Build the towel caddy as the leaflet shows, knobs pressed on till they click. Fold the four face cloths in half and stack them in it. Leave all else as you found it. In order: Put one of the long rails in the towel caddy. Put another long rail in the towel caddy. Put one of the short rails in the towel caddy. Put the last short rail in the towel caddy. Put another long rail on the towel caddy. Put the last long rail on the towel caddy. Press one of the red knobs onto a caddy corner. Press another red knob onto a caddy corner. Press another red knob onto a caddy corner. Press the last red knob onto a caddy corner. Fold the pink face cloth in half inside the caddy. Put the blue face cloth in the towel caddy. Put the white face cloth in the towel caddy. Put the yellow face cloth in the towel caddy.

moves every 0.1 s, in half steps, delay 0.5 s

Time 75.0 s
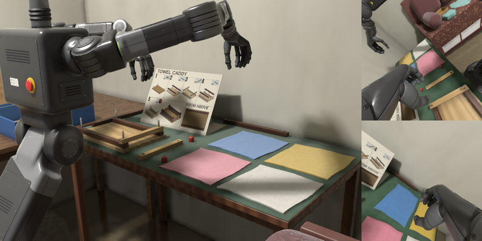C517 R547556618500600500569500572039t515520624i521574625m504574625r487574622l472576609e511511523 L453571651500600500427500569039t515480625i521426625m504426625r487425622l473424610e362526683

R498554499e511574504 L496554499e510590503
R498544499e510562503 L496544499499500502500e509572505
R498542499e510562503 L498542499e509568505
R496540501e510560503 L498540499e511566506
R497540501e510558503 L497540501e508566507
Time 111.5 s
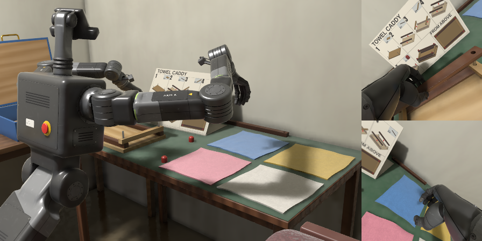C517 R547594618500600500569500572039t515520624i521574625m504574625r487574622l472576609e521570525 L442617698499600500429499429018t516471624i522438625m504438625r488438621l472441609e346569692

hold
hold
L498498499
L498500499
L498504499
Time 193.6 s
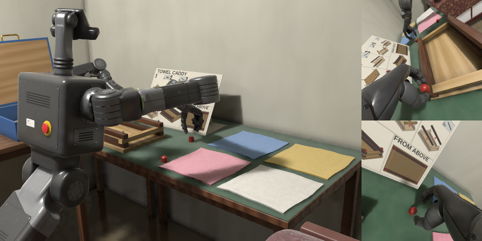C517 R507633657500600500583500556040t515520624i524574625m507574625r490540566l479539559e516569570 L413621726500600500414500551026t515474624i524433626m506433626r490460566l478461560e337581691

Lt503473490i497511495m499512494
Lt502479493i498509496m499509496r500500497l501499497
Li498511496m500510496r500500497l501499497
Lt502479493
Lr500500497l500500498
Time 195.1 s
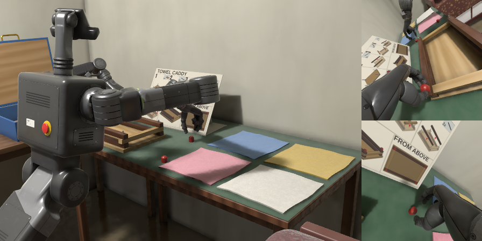C517 R507633657500600500583500556040t515520624i524574625m507574625r490540566l479539559e516569570 L413621726500600500414500551015t515468624i524439625m507439625r490459557l478459552e338581691

L501488498m500514494
L499492496
hold
hold
hold
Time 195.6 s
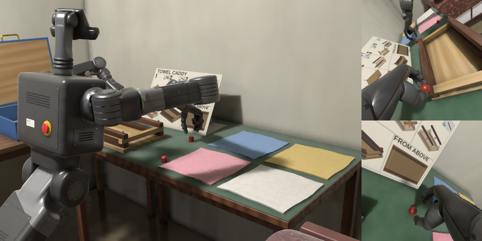C517 R507633657500600500583500556040t515520624i524574625m507574625r490540566l479539559e516569570 L413619726500600500414500551015t515468624i523438625m506439625r490457556l478458551e338580691

hold
L501500498
hold
L501502498
L501504496t504473489i497514495
L501504496
L499504496
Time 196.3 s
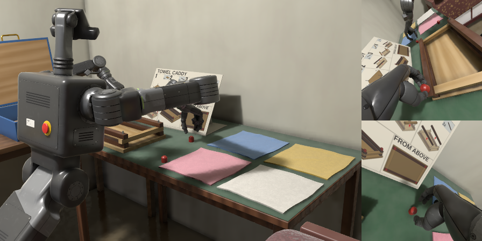C517 R507633657500600500583500556040t515520624i524574625m507574625r490540566l479539559e516569570 L413618726500600500414500551014t514468624i524439625m507439625r489457556l478458551e338580691

L499504497
L501504498
L501502498
L501502498
L501504498
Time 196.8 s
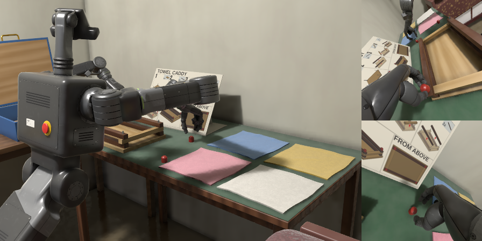C517 R507633657500600500583500556040t515520624i524574625m507574625r490540566l479539559e516569570 L413619726500600500414500551014t514468624i524439625m507439625r489457556l478458551e338581691

hold
L501496498
hold
hold
hold
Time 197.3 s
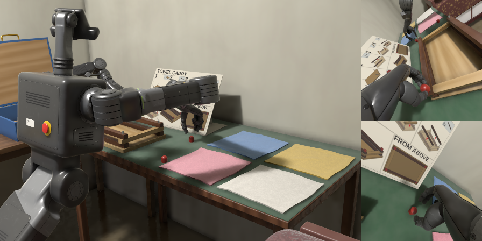C517 R507633657500600500583500556040t515520624i524574625m507574625r490540566l479539559e516569570 L413621726500600500414500551014t515468624i524439625m507439626r489457556l478458551e338581691

hold
hold
L501498496
L501504496
L501508496
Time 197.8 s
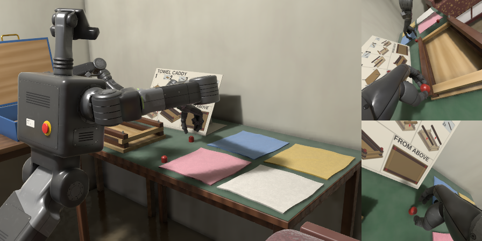C517 R507633657500600500583500556040t515520624i524574625m507574625r490540566l479539559e516569570 L413621726500600500414500551014t515468624i524439625m507439626r489457556l478458551e338581691

L501514498
L501520498
L501524498
L501528498
L501530498
L501534498
hold
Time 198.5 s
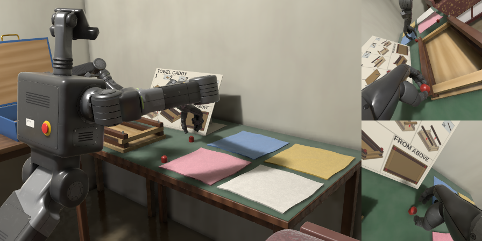C517 R507632657500600500583500556040t515520624i524574625m507574625r490540566l479539559e515569570 L413621726500600500414500551014t515469624i524439625m507439625r489457556l478458551e338582691

L498534499
L498536499
hold
L500526500
L500530500
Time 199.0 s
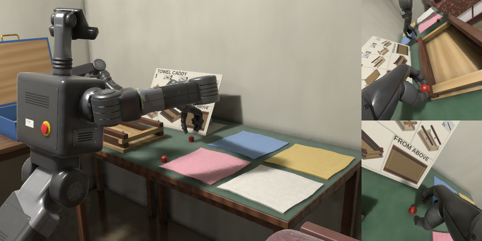C517 R507633657500600500583500556040t515520624i524574625m507574625r490540566l479539559e515569570 L414622726501600500414501551015t515470624i524440625m507440624r489457556l478458551e338582691

L500532500
L500534500
L500536500
hold
L500538500
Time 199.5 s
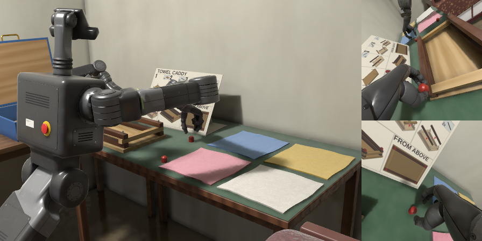C517 R507633657500600500583500556040t515520624i524574625m507574625r490540566l479539559e515569570 L413624726501600500414500551014t515469624i524441625m507440625r489457556l478458551e338583691

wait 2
L500528500
L498518499
L500510500
L500504500
L500498500
L501494498
hold
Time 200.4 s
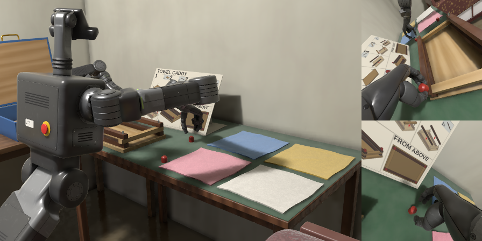C517 R507633657500600500583500556040t515520624i524574625m507574625r490540566l479539559e515569570 L414624726500600501414500551014t514469624i524441625m507440625r489457556l478458551e338583691

hold
hold
hold
hold
Lt501485496i498507498m499507497
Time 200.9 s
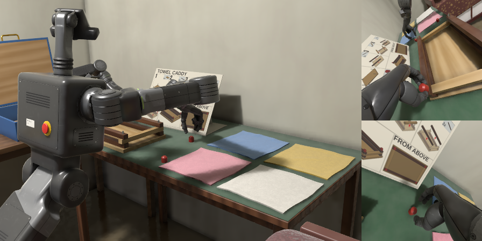C517 R507633657500600500583500556040t515520624i524574625m507574625r490540566l479539559e516569570 L413623726500600499414500551014t515469624i524440625m507440625r489457556l478458551e338583691

Lt500501500i500501500m500501500
Li500499500m500499500
Lt500501500i500498500m501498500
Lt500501500i500498500m500497500
L499498497t500502500i500498500m500497500
Lt500508500i500491500m500490500r500502504l500501503
Lt500509500i499488500m500490500r500501503
Lt500505500i499491500r500502507l501502506
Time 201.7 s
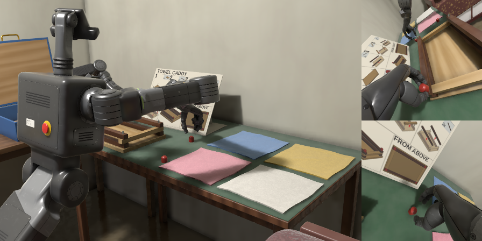C517 R507632657500600500583500556040t515520624i524574625m507574625r490540566l479539559e516569570 L414623726500600500414500551017t515472624i525439625m507439625r489457556l478458551e338583691

Li499497500r500500504l501501503
Lr500500504l500500503
Lr500500502l500500502
L501486498r500500502
L501468498r500500502
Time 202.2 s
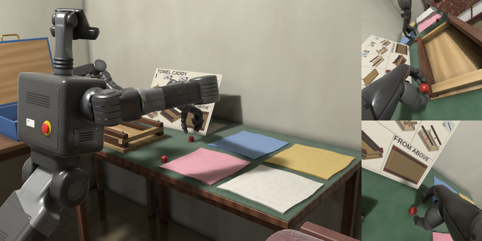C517 R507633657500600500583500556040t515520624i524574625m507574625r490540566l479539559e516569570 L413623726500600500414500551036t515479624i524428625m507428625r490458559l478459554e338582691

L501452498l501500501
L499450496r500501501
L499460496
L501480496r500501501l500501501
L501492498
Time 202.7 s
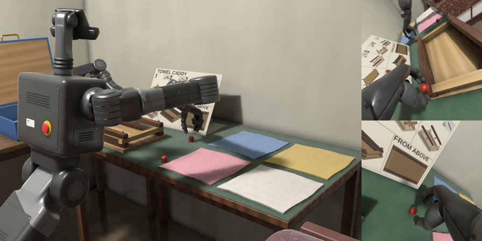C517 R507633657500600500583500556040t515520624i524574625m507574625r490540566l479539559e516569570 L413622726500600500414500551037t515479624i524427625m507427625r490459564l478460558e338582691

hold
hold
R499500497 L485488493500492500500
R499504497i500501500m499500500 L470480488500486500500
R499508497i500500501 L455478483502478501500
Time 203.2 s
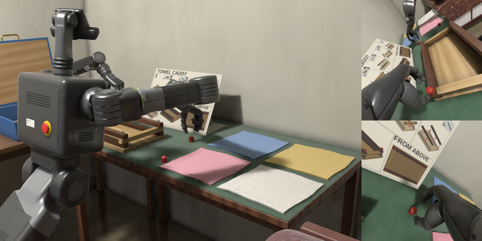C517 R507633657500600500583500556040t515520624i524574625m507574625r490540566l479539559e516569570 L413613726500600500414500551037t515479624i524427625m507427625r490460566l479461559e339579691

R501510498 L446480478502472501500
R501510498i500499500 L445486476500468500500
R501510498 L449494475500468500500
R501512498t500501501m500499500 L454500475500468500500
R501512496t500499500m501500500 L454504475500468500500
R501512496t500504500i500498500m500498500r500500499 L454506475498468499500
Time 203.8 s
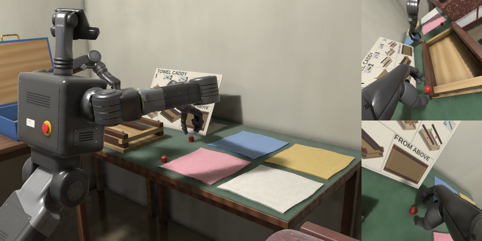C517 R507634657500600500583500556040t515520624i524574625m506574625r490540566l479539559e515570570 L408610724500600500410499543037t515479624i524427625m507427625r490460566l478461560e331578689

R501510498t500501500i500499500m500499500r500500499 L455504475501470498500
R500510500r500499500 L455504475501470498500
R501510498t500501500r500500501 L454504475500468500500
R499512497t500499500 L454504475500468500500
R499512497 L454504473500468500500
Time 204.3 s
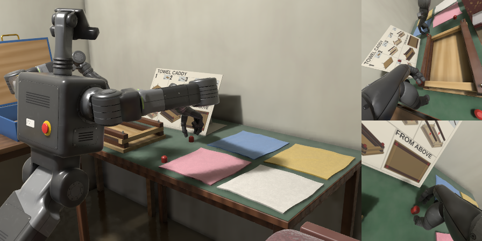C517 R507637657500600500583500556039t515520624i524573625m506574625r490540566l479539559e515572570 L395610719499600501401499516037t515479624i524427625m507427625r490460566l478461560e312577680

R501508498t500499500 L455504475500470500500
R501504498 L455506475498470499500e460488449
L454510475500468500500
L455518475500470500500
L465540478499474502500
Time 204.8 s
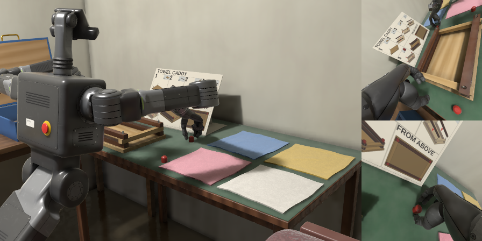C517 R507640657500600500583500556036t515522624i524572625m506573625r490540566l479539559e515573571 L383611713500600501401500488037t515479624i524427625m507427625r490460566l478461560e296573668

R501498498 L476558482500480500500
L488572486500488500500
L495572490500494500500
L500556494
L499536496
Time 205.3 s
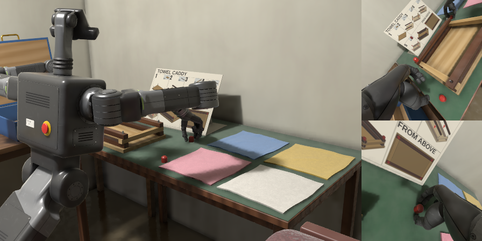C517 R507642657500600500583500556037t515521624i524572625m506573625r490540567l479539559e515574571 L371614707500600500408500461037t515479624i524427625m507427625r490460566l478461560e286569654

L499516496
L501504496
hold
L501498498
hold
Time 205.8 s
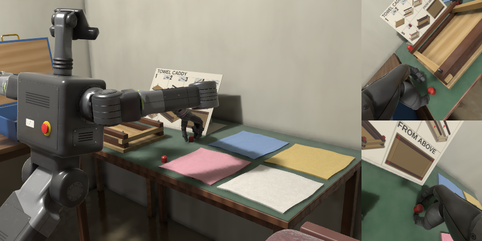C517 R507642658500600500583500556037t515521624i524572625m506573625r490540567l479539559e515574571 L368631704500600500413500451037t515479624i524427625m507427625r490460566l478461560e284567650

hold
L501500498
L501504498500498500500
L501510498
L499512497
L499512497
L501512498t500499500m499501500
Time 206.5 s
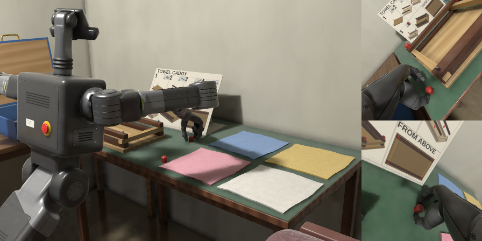C517 R507642658500600500583500556037t515521624i524572625m506573625r490540567l479539559e515574571 L368634704500600500413500452037t515479624i524427625m507427625r490460566l478461560e284567651

L501514498
L499514497
L499512497
L501512498t500499500i500501500
L501510498
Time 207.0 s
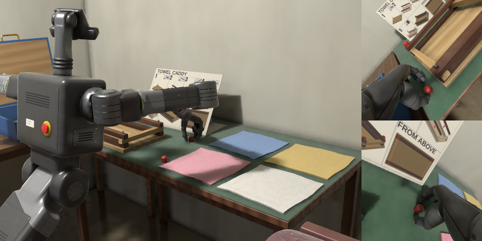C517 R507642658500600500583500556037t515521624i524572625m506573625r490540567l479539559e515574571 L368637704500600500413500451037t515479624i524427625m507427625r490460566l478461560e284567651

L501506498
hold
hold
hold
Lt500501500
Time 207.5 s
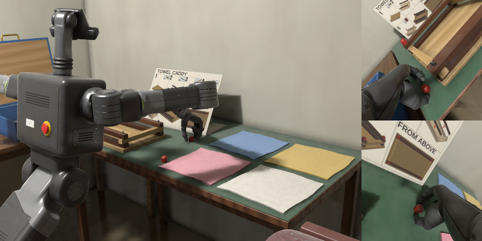C517 R507642658500600500583500556037t515521624i524572625m506573625r490540567l479539559e515574571 L368641704500600500413500451036t515479624i524427625m506428625r490460566l478461560e285567652

hold
hold
R501498498
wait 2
R501498498t500505500i500496500m500495500 Lt500495500i500505500m500505500
hold
Rt500505500i500496500m500495500 Li500505500m500505500
Rt500504500i500496500m500495500 Lt500496500i500505500m500505500
Rt500504500i500496500m500495500 Lt500496500i500505500m500505500
Rt500504500i500496500m500495500 Lt500496500i500505500m500505500
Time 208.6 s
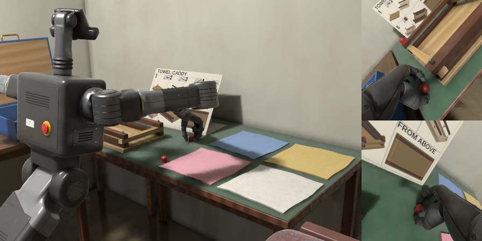C517 R507642658500600500583500556037t515521624i524572625m506573625r490540567l479539559e515574571 L368642704500600500413500451036t515479624i524428625m506428625r490460566l478461560e285567653

Rt500504500i500495500m500495500 Lt500496500i500506500m500505500
Rt500504500i500495500m500495500 Lt500501500i500501500m500505500
Rt500501500i500499500m500499500 Lt500499500i500502500m500501500
Rt501512496i499496498m500495497r500500498l500500499 Lt501487497i499506498m500504498r500500499l501499499
Rt502523492i498491497m500491495r500500497l500500497 Lt503476492i498511496m500508495r500500497l501500497
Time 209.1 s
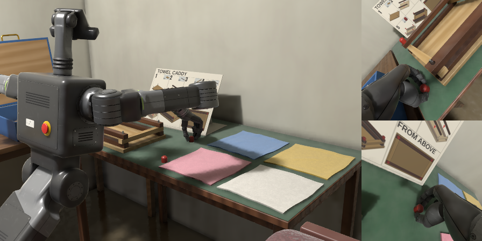C517 R507642658500600500583500556022t515528624i524565625m506564625r490540567l479539559e515574571 L368642704500600500413500451020t515472624i524436626m506436625r490460566l478461560e285567653

Rt503530488i498486495m499487493
Rt502527489r500500497 Lt503477492i498512496m500510496r500500497l501500497
Rt502527489i498485495m499486494r500500497l501501498 Li498513496m500511496r500500497l501499497
Ri497484494m500488495l501501498 Li498514495
Rr500500497l501501498 Lt502477492m499512495r500500497l500500498
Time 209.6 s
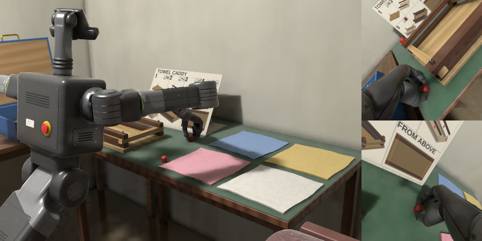C517 R507642658500600500583500556017t516530624i524563625m506561625r490540566l479539559e515574571 L368642704500600500413500451017t515471625i524439626m506439625r490460566l479461559e285567653

Rr500500497l500500498 Lt503476491r500499497l500500498
Lt503475491l500500498
Rr500501497l500500498 Li497514495r500499497l500499498
R501496498 L501496498t503474490m500512494
R501486498 L501486498t503473490r500499498l500499499e499506497
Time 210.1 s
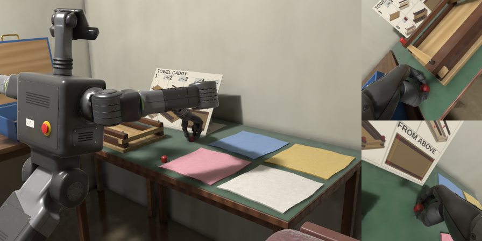C517 R507642658500600500583500556014t516532624i524563625m505560624r490540561l479540555e515574571 L368642704500600500413500451015t515469624i525439626m507439625r490460561l479460555e285567653

R501472498r499501499l500501499 L501474498i496515495m499513494l500499499e494506492
R499458497 L499460496t504472489r500499499
R497450497 L499454496i497515494r500499499
R492444499r500501499 L501448498500504500500t504471489i497516494
R487444500 L501448498500508500500t503471488i497517493r499499499
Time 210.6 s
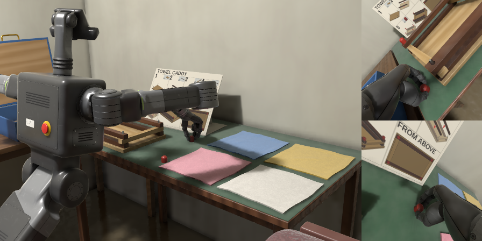C517 R507642658500600500583500556014t516532624i524563625m505560624r490541557l479540552e515574571 L368642704500600500413500451015t515469624i525439626m506440625r490459557l479460552e285567653

R482446503 L501446498500510500500i497516494m500513493
R480448504 L501446496500512500500
R478448503 L503448497500514500500
R475450505 L504448495500514500500
R470454507 L507450490500518500500
